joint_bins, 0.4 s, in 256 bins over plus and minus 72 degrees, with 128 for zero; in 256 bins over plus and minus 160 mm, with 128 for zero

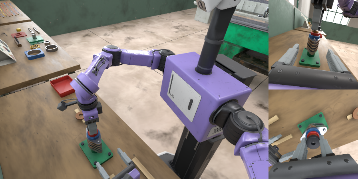R joints 98 19 95 82 -41 -123 -74, 525 -34 168, 0 0 -100, 0 -100 0, 37. L joints 86 66 66 112 41 -40 52, 491 92 109, 28 -96 0, -96 -28 0, 83. Torso joints 745. Base. Camera 566 435 718, -33 -71 -62, -92 39 4

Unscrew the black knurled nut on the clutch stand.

114 124 148 128 127 105 52 0 129 128 128 129 128 129 129 225 125 128 128 128
